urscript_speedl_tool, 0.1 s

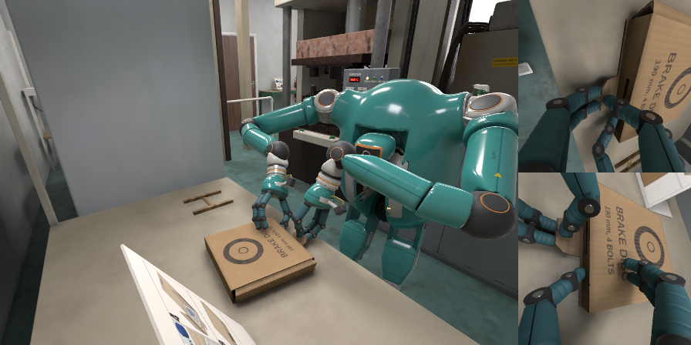R 25 409 615, -11 71 -69, -77 -50 -39, 56, tips 0 -36 145, 12 34 146, -12 40 147. L 103 417 589, -41 90 -12, -80 -42 -44, 3, tips 0 7 143, 12 -12 147, -12 -14 146. Base. Camera 447, -1 37 93, 100 3 0

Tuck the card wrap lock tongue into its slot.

speedl(in_tool([0.000, 0.000, 0.000, 0.00, 0.00, 0.00]), a=5) # right
rq_move(171) # right
set_thumb([0.000, 0.000, 0.000]) # right
set_index([0.000, 0.000, 0.000]) # right
set_middle([0.000, 0.000, 0.000]) # right
speedl(in_tool([-0.002, 0.006, 0.000, 0.00, 0.00, 0.00]), a=5) # left
rq_move(252) # left
set_thumb([0.000, 0.000, 0.000]) # left
set_index([0.000, 0.000, 0.000]) # left
set_middle([0.000, 0.000, 0.000]) # left
set_base([0.000, 0.000, 0.00])
